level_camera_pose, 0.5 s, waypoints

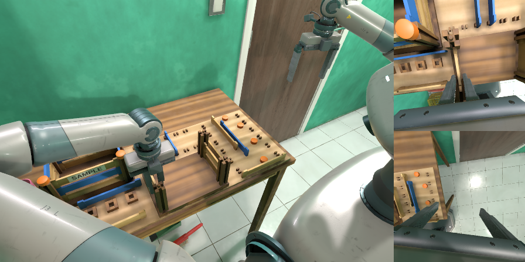R 437 449 807, 0 100 0, 98 0 19, 128. L -123 621 407, 0 100 0, 89 0 46, 22. Camera 713, 1 68 73, 100 -1 0
R609612452500600500598500519128 L469655352500600500589500546022

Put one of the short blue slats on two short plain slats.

L469636356500600500589500545022
